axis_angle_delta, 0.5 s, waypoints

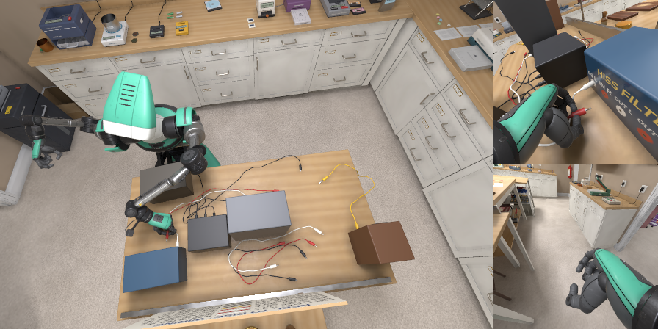R 251 -462 155, 28 39 -87, 82 -58 0, 14, tips 17 27 106, 18 67 108, 6 43 74, -10 40 66, -21 39 60. L 644 75 28, 36 -4 -93, -9 -100 1, 0, tips 18 -35 107, 19 -56 109, 6 -44 65, -10 -41 58, -21 -41 52. Base. Camera 838 490 1110, -43 0 -90, 11 99 -5

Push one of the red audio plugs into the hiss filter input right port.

right position: -0.1 0.0 -0.1; gripper: 1.4; thumb: 0.0 0.0 0.0; index: 0.0 0.0 0.0; middle: 0.0 0.0 -0.1; ring: 0.0 0.0 0.0; little: 0.0 0.0 0.0
left position: 1.1 1.3 0.0; rotation: 0.07 0.01 1.00 8.3; thumb: 0.2 -1.9 -1.2; index: 0.4 1.9 -1.4; middle: 0.0 0.0 -0.1; ring: 0.0 0.0 0.0; little: 0.0 0.0 -0.1
base: 0.0 0.0 0.0
